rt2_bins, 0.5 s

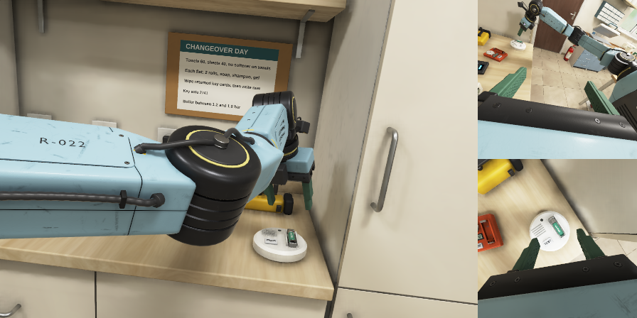R 526 -653 130, 31 -27 -91, -38 -91 14, 70. L 424 -44 343, -27 -91 -31, -96 23 17, 110. Camera -154 -565 390, 97 4 -26, 6 -99 10

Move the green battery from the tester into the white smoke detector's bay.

1 128 128 128 128 128 128 92 128 128 128 128 128 128 0
